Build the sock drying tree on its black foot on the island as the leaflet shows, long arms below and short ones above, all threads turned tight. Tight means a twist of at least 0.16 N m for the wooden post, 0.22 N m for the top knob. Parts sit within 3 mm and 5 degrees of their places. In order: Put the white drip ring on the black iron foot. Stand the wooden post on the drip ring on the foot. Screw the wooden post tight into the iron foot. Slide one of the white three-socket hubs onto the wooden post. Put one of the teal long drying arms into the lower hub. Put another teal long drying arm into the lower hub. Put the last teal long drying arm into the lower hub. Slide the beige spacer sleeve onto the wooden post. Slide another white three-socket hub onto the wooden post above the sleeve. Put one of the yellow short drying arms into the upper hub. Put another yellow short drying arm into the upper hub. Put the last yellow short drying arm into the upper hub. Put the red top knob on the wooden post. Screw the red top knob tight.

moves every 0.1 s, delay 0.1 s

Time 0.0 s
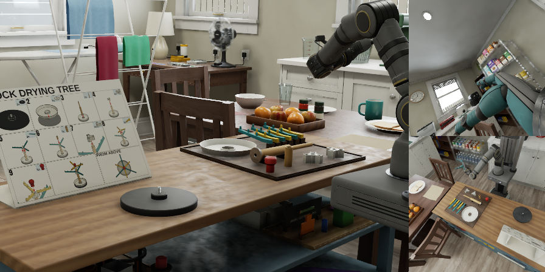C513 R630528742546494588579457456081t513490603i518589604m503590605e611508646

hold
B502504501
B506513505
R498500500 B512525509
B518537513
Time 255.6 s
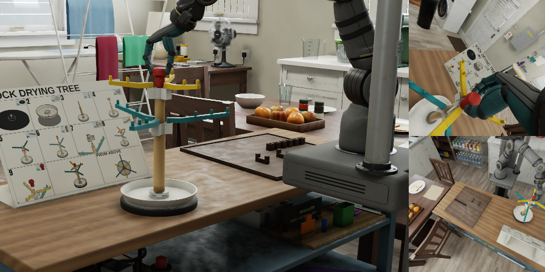C513 R477540613500600499413501549027t513520604i518559605m503560605e579487618

R501500502501552500500t499510498i499493498
R501500502500550500500t499511497i499492498
R502500502500540500500t498507498i499495499m500496499
R502500502500528499500t499509498i499494499
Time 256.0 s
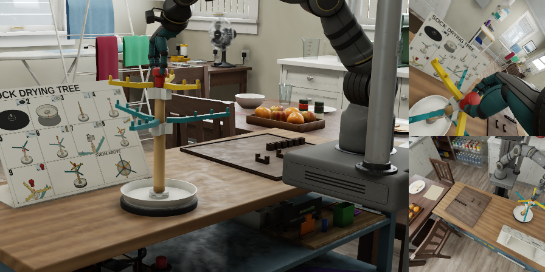C513 R477540614500600500462500592027t514519604i518558605m503560605e567496608

R502500502500515499500t499510498
R502500501t499512497i499493498
Rm501495499
hold
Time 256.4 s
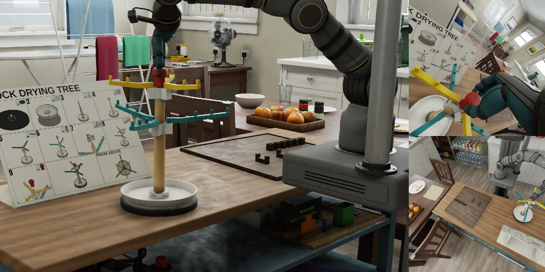C513 R477540614500600500487500599027t514519604i518558605m503559605e559504606

hold
R502499501500499500500t499506499i500496499m500498499
Rt500501500i500500501m499500500
Rt500499500i500501500m499501500
R502500501500497500500t500498500i500501500m500502500
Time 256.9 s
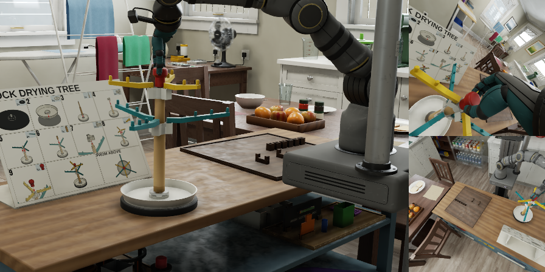C513 R477540614500600500487500599029t514518604i518560606m503560605e559504606

R501500501500491500500t499498500i500502500m500503500
R501500501500481500500t499497500i500503500m500503500
R500499501499466500500t499492500i499509500m500507500
R500499500499452500500t499494500i499507500
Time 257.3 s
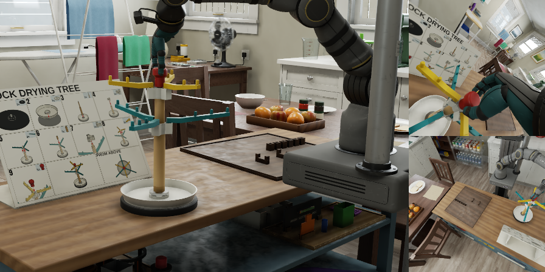C513 R477540614500600500472500596035t514515604i518563606m503563605e563500607

R501499500500445500500
R501499500500442500500
R501499500500441500500m500501500
R501499501499441501500
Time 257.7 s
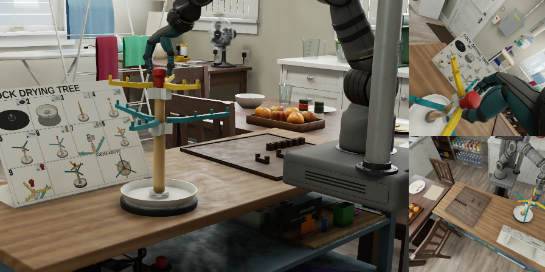C513 R477540614501600500416501554046t513510604i518568606m503569605e576489615

R501499501499442501500
R501498502499442501500
R500498502499442501500
R500498502499441501500
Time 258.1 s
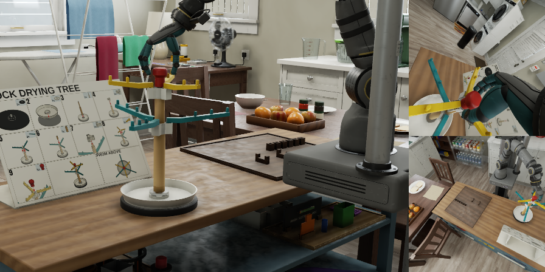C513 R478540614501600501402501482046t513510604i518568606m503569605e581486623

R499499501499441501500
R500499501498443500500
R500499502498454500500
R501499503498467500500
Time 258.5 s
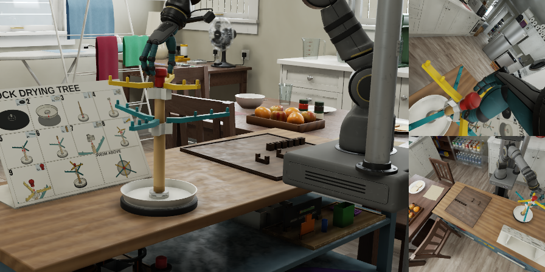C513 R478540614500600501439501421046t513510604i518568606m503569605e571491631

R501499502499482500500
hold
hold
hold
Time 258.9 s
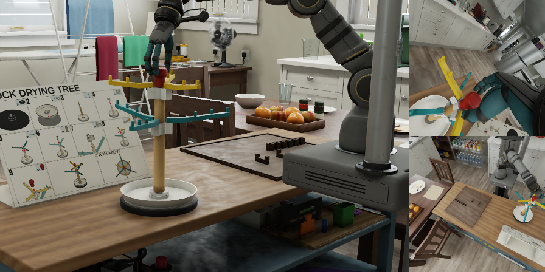C513 R478540614500600500458500409046t513510604i518568606m503569605e564497634

Rt500503500i500497500m500497500
R500499501499501500500t500505500i500495500m500495500
Rt500505500m500495500
Rt500505500i500494500m500495500
Rt500504500i500494500m500495500
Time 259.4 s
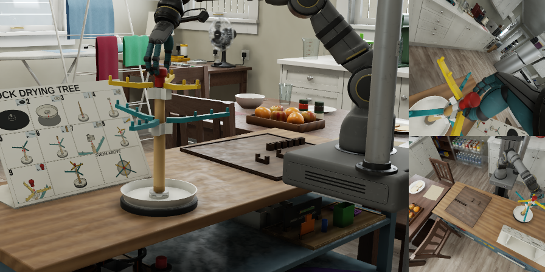C513 R478540614500600499458500409037t513514605i517564606m503564605e564497635

R501499501500501500500t500504500i500494500m500495500
R501499501500507500500t500504500i500494500m500495500
R501499501500515500500t500499500i500499500m500495500
R501500501500529500500t500502499i500497499m500499499
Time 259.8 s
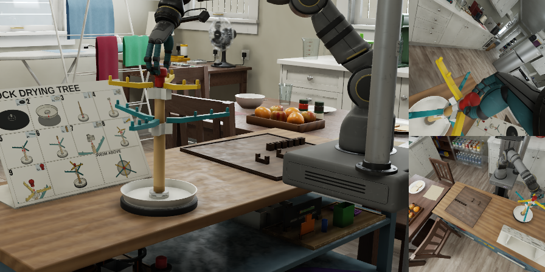C513 R478540614500600499453500412030t513517605i518559606m503559606e565496634

R500500501500542500500t501507499i500494499m500498499
R500499501500549500500t501513498i500492498m500497499
R500499502500551500500t502514498i499491498m500496499
R500499502500550500500t502513497i499490497m500495498
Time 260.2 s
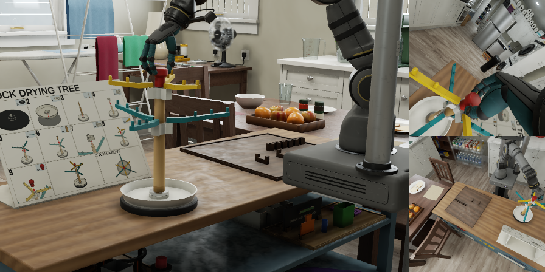C513 R478540613501600499415500448028t512518604i518557606m503559605e575489629

R500499502501550500500m500494498
R500500502501550500500
R500499502501550500500
R500499502500551500500
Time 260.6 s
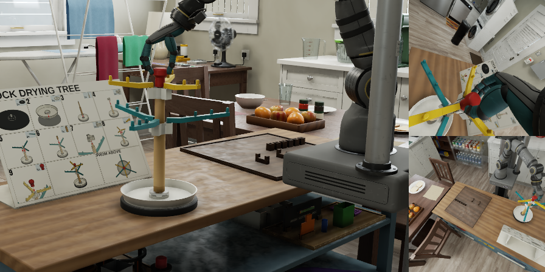C513 R477540613501600499401501510027t513519604i518558606m503559605e581486623

R500499502501552500500
R501499502501552500500e477514473
R501499502501552500500
R501499501501551500500
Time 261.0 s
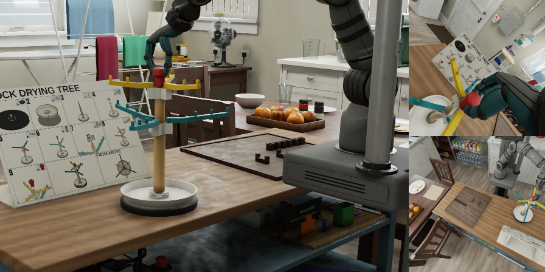C513 R477540614500600499428501569027t513518604i518558605m503559605e576489615

R501500501501549500500
R502500501501540500500
R502500501501528500500
R502499501500515499500
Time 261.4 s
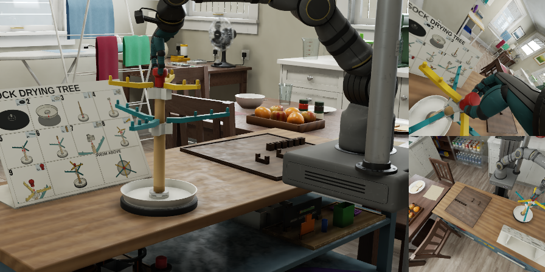C513 R477540614499600500478500598027t513518604i518558605m503558605e563500607

R501499500500506499500
hold
hold
hold
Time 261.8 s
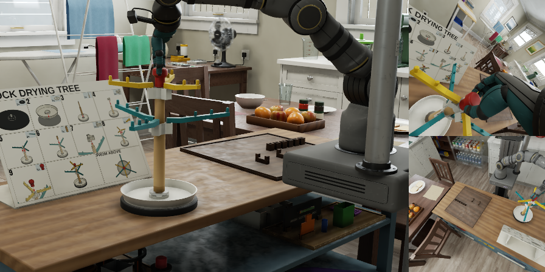C513 R477540614500600500488500599028t513518604i518558606m503559605e559504606

Rt500506499i500495499m500497499
Rt499500500i500499500m500499500
Rt500499500i500501500m500501500
R501500501500497500500t500498500i500501500m500502500
R501500501500490500500t500498500i500502500m500502500
R501499501500481500500t500497500i500502500m500503500
R501499501499466500500t500492500i499510499m500508500
R501499501499453500500t500494500
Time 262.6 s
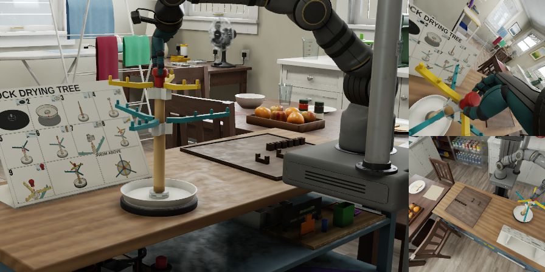C513 R477540614500600500476500597033t513515604i518561606m503562605e562501606

R501499500499445500500i500506500
R501499500500442501500
R501499500500441501500
R501499501499442501500t499500500
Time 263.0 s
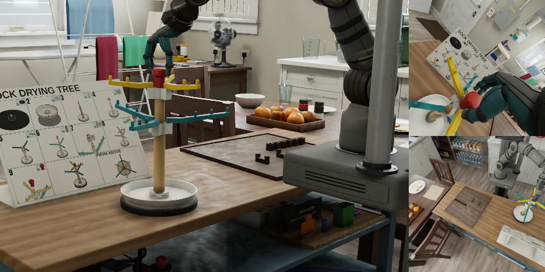C513 R477540614501600500422501562047t513510604i518570605m503569605e576489615

R501499502499442501500
R500499502499442501500
R500498502499442501500
R499498502499441501500
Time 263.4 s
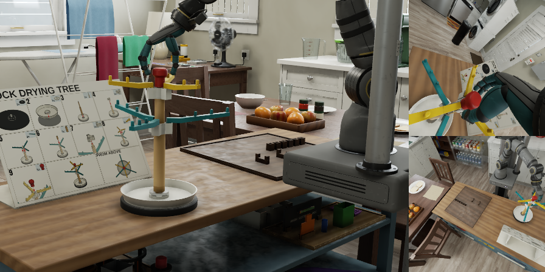C513 R478540613501600500400501492047t512510604i518570606m503569605e581486623

R500498502499441501500
R500499502498443501500
R500499502498454500500
R500499502498467500500
